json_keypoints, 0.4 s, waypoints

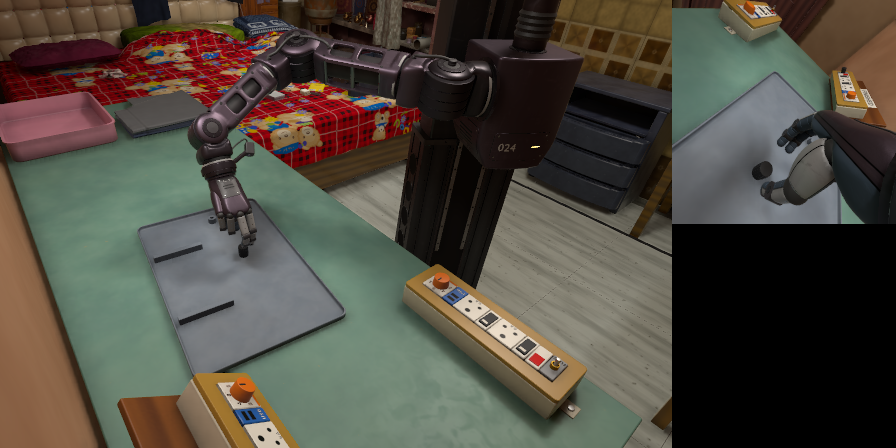R 160 -568 58, 0 0 -100, 92 40 0, 44, tips 12 11 104, 20 67 105, 5 68 105, -8 34 55, -18 33 50. Base. Camera 845 -505 568, -80 15 -58, 15 99 4
{"arm": {"points": [159.6, -568.3, 178.0, 130.5, -581.1, 57.9, 189.3, -555.7, 58.0], "thumb": [12.4, 11.0, 104.4], "index": [20.1, 67.5, 105.1], "middle": [5.4, 67.8, 104.8], "ring": [-8.3, 33.7, 55.1], "little": [-18.2, 32.9, 49.6]}, "base": [0.0, 0.0, 0.000]}

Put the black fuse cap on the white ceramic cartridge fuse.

{"arm": {"points": [161.7, -568.1, 178.4, 132.6, -580.9, 58.4, 191.2, -555.6, 58.5], "thumb": [12.5, 10.8, 104.3], "index": [20.0, 67.4, 104.9], "middle": [5.4, 67.9, 104.8], "ring": [-8.3, 33.8, 54.9], "little": [-18.0, 32.3, 50.0]}}
